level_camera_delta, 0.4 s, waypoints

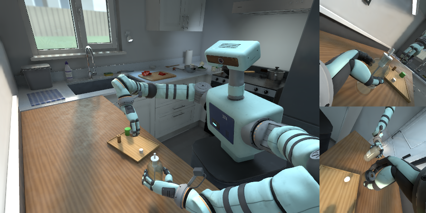R -102 392 594, 1 100 1, 41 1 -91, 29, tips 13 18 104, 20 60 105, 5 60 105. L -7 446 431, -28 17 94, 96 0 28, 48, tips 13 -9 104, 18 -69 105, 3 -70 106. Base. Camera 525, 1 42 91, 100 -2 0

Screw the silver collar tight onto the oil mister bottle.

R545463422500468500485t501523493i498488497m501488497 L500502500500500500485t500465490i499523495m500513498 B500500500
